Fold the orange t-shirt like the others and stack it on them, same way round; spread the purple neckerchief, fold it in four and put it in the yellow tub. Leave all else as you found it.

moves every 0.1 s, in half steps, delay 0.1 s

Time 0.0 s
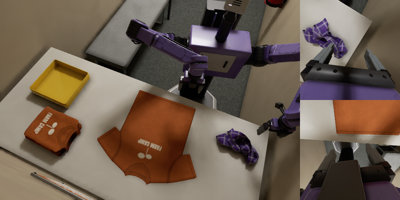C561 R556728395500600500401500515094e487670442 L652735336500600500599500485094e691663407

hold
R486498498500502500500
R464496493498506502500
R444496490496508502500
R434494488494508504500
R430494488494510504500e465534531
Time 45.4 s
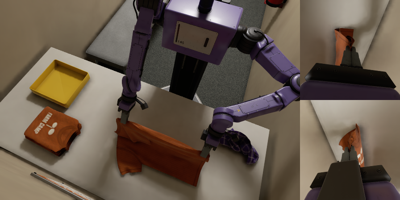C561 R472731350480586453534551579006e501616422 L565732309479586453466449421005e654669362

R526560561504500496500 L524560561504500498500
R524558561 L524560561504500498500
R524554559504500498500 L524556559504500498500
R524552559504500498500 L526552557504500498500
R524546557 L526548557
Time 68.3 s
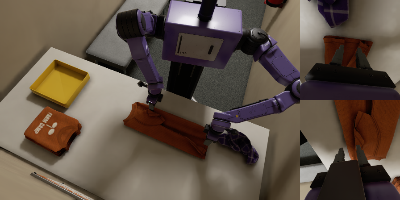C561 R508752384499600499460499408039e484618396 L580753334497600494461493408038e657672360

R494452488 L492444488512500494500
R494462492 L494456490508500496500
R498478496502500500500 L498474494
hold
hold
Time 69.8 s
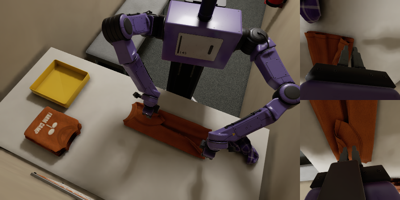C561 R503756367500600501461500408015e472628393 L572755314500600501461501408014e641675353

R496544490 L496552490
R502538502 L502544504
R507526518 L506530516e510518506
R511516526 L511522524
R513506532e532492493 L513514530
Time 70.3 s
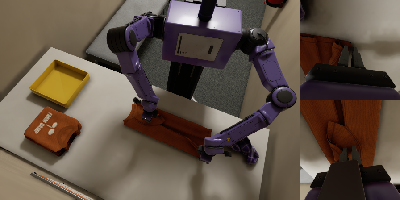C561 R503764368500600500461500408015e478632387 L572765315500600500461500408014e640680354

R515502534e534488495 L515510532
R515502534e538488497 L515506534
R515502536e544486497 L515504534
R513498534e544486497 L515504534
R513496534e544484499 L515502534
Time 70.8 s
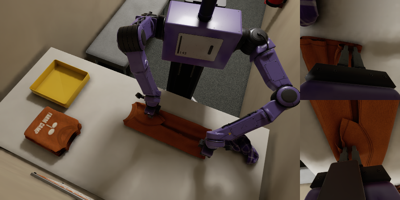C561 R507765376500600500461500408015e487629386 L576766323500600500461500408014e646679356

R513496534e538486501 L513502534
R513494534 L513502532
R515492530 L513498530
R513488528500500500505 L513492528500500500506
R509480522 L509480522
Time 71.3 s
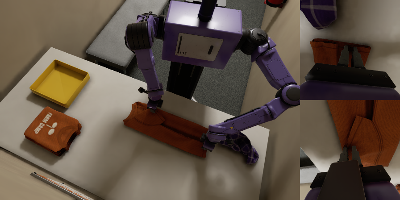C561 R510763382500600500461500408016e492627387 L579766329500600500461500408014e650679357

R506470514500500500511 L506464514500500500511
R500454506 L500446502
R498444496500500500514 L496430492500502500514e508472500
R496438490 L494428484
R494442490 L491434482
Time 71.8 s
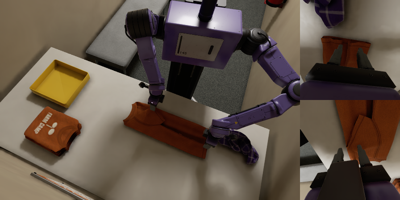C561 R511752384500600500461499408045e488617395 L579754330500600500460499408045e654672358

R494462492 L490456486
R498484496
hold
hold
hold
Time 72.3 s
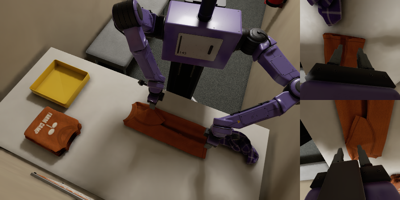C561 R510747383500600500461500408045e482615399 L578748328500600500460500408045e653670358

hold
Le492474494
Le480444491
Le472418491
L500500500e462414493
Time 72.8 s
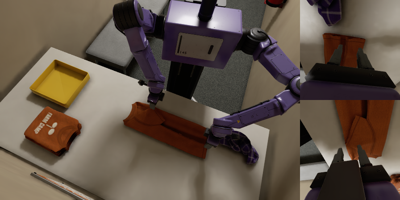C561 R510747383500600500461500408045e482615399 L578748329500600500460500408045e652665357

Le456414497
Le448414500
Le440416504
Le434422508
Le430428512
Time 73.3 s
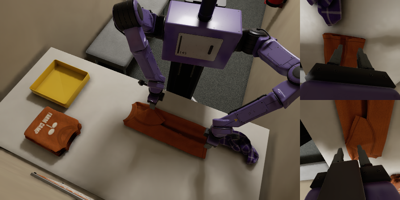C561 R510748383500600500461500408045e482615399 L578748328500600500460500408045e638642357

Le430438514
hold
Le478484505
hold
L502500500
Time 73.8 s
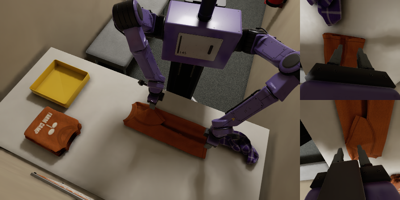C561 R510748383500600500461500408045e482615399 L578748328500600500460500408045e629633359

hold
hold
Re486504500
Re454518501
Re422536504
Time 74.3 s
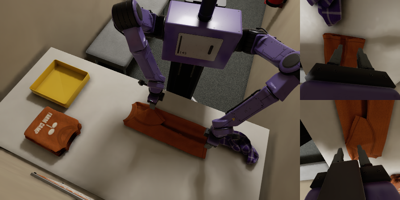C561 R510747383500600500461500408045e479616399 L578748328500600500460500408045e629633359

Re404550507
Re402560509
Re406566513
Re411574517
Re419578520
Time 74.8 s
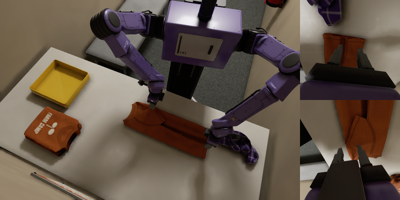C561 R510747383500600500461500408045e461627401 L578748328500600500460500408045e629633359

Re427582522
R500500500e435584524
Re443584526
Re455582525
Re459578527
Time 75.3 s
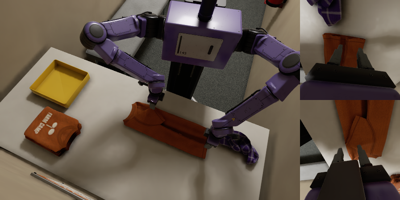C561 R510747383500600500461500408045e442650408 L578748328500600500460500408045e629633359

Re467578527
Re471578529
R500500500e477574527
R506500498500504500500e490558516 L500500500502502500500
R518498493498510500500e504532492 L498500496502510500500
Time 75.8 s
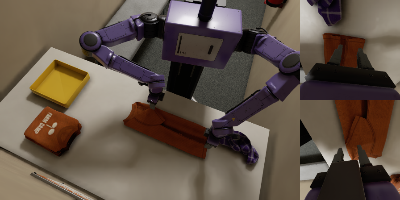C561 R510747383500600500461500408045e437664413 L578748328500600500460500408045e629633359

R532496485498518500500 L496500494502518500500
R541496481498522500500 L494502492502524500500
R545496479498524500500 L494502490502528500500
R547496481498526498500 L494502490502530500500
R549496479498528498500 L492500490502530500500
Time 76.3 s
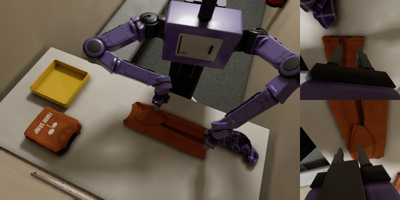C561 R519747379500600499445499417045e443667404 L577748326500600502443502418045e630637357

R549494479498530500500e539496451 L492500492502532500500
R551496476496532500500e545498451 L492502490502534500500
R553496476496534500500e545500453 L494504490502536502500
R555498476498534498500 L492504490502536502500
R555498476498534498500 L492502492502538500500
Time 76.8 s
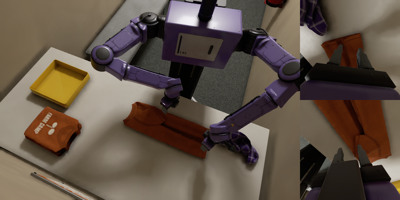C561 R531746373499600497425497434045e453666392 L575749324500600504423503437045e631641355

R555498476496536498500 L492502492502540500500
R555498476496538500500 L494504492502540500500
R555498476496538500500e557494464 L494504492502540500500
R557498476498538500500e555500468 L496504494504542500500e504522494
R555498476496538498500 L496504496504542500500
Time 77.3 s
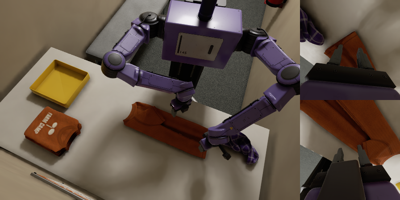C561 R543745368498600495410496457045e464664385 L574750322502600505408504462045e631644354

R551500478496538498500 L496506496504542502500
R557500474496538498500 L496506498502540502500
R567504470496538498500e573502474 L496510498502538502500
R579508464494538498500e583510474 L496512498500534502500
R583512462494538498500e587514479 L498516498500532502500
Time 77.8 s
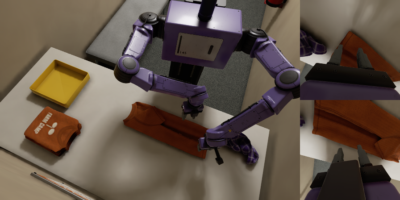C561 R559746360497600493401496490045e482664377 L573752322503600507400503497045e631650353

R583516462494538498500e585514483 L498518500500532502500
R577520464494536498500e582516488 L498520500502532502500
R571522466494534496500e576516494 L498520500500530502500e498514498
R563524470494534496500e568518498 L498522500500530502500e502526496
R551522476494534498500e560514502 L498520500500528502500
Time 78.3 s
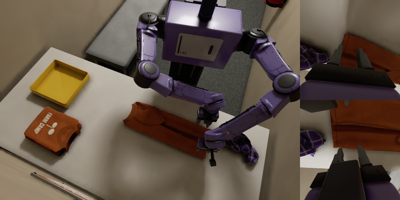C561 R576751352496599490402498520045e501668374 L572756321503600507403502523045e631654352

R537522481494532498500e544512503 L500518500502528502500
R524526487494528498500e536514503 L500518500502524502500
R514532488496520498500e524522503 L498522500500516502500
R508540492 L498526500500510502500
R504548492498504498500 L498526502
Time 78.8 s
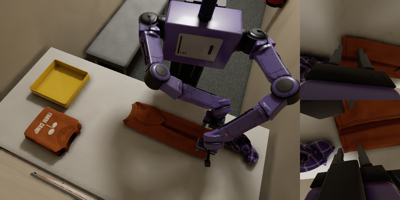C561 R582758349494599488408499539045e510672375 L572762321503600507408500539045e631660351

R502542496 L500520500
R500526498
L500504500
hold
hold
L500500500
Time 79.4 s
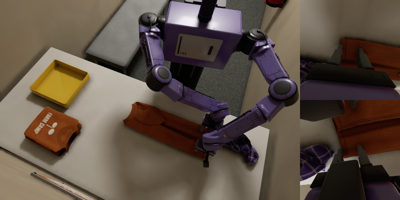C561 R583763348495599487408501540045e511675375 L572764321503600507408500539045e631662351

R498500500 L498502500
R494502502 L494504504
R490504504 L492506504
R492506502 L494508504
R496506500 L498508502
R500506500 L500508502
